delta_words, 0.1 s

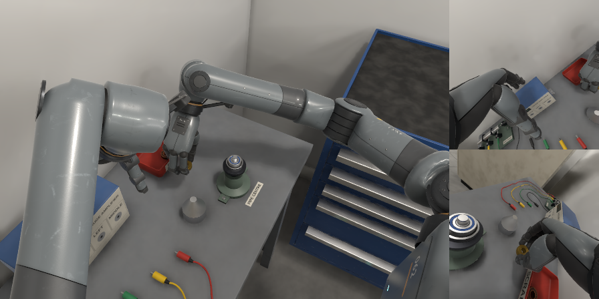R -84 708 543, -1 100 1, -40 0 -92, 21, tips 17 29 123, 25 67 125, 6 67 124, -13 42 57. L -179 484 356, 0 100 0, 85 0 -53, 96, tips 17 13 122, 29 -106 123, 6 -107 125, -18 -107 121. Base. Camera 1633, 1 77 64, 100 -1 0

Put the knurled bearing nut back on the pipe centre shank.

R right 18 up 49 near 2 ccw 2 close 15t503521493i499487496m500489496r500501499 L right 0 B500500500
